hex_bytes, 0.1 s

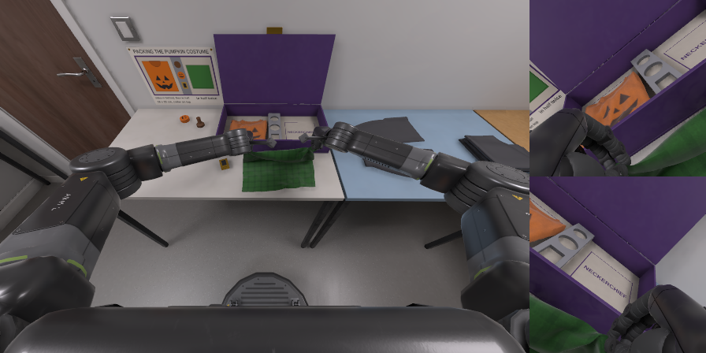R 205 507 533, 0 98 19, 1 -19 98, 0, tips 20 49 120, 21 59 126, 4 52 123, -13 51 121, -28 53 109. L -66 522 529, 0 98 19, 0 19 -98, 0, tips 16 -48 120, 22 -57 125, 5 -55 124, -12 -53 122, -28 -55 109. Base. Head 0 52. Camera 1424, 0 80 61, 100 0 0

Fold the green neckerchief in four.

8057B983B7D98087E8FFF8008008008008008008008008008008008008008008007F98418228187FD801FFF800800800800800800800800800800800800800800800800800800800800
